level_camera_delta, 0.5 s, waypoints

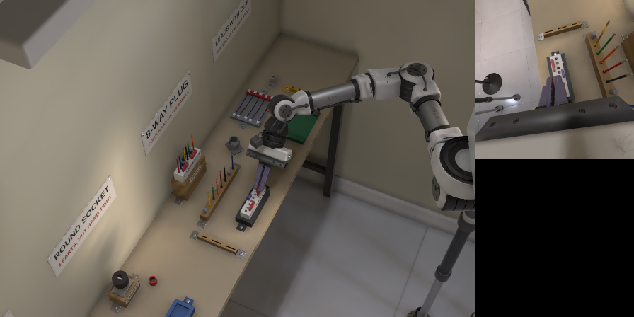R 13 1454 1047, -29 76 -58, -89 0 45, 4. Camera 1534, -3 79 62, 100 3 0

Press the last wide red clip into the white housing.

R500504501500500500496
